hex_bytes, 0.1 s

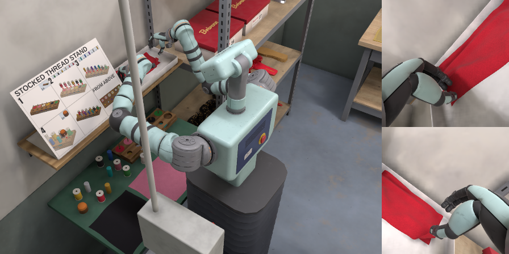R -188 1021 1537, -32 94 8, -73 -30 61, 40, tips 13 13 104, 17 65 105, 3 66 105. L -322 1104 1409, -16 98 13, 77 21 -61, 14, tips 13 -26 105, 18 -53 105, 3 -53 105. Base. Camera 1544, -2 71 71, 100 2 0

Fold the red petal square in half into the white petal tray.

8008008008008008008118008008008008008008008008008047E67F9800800800BFD80080E7FE8007F38008007F3800800800800
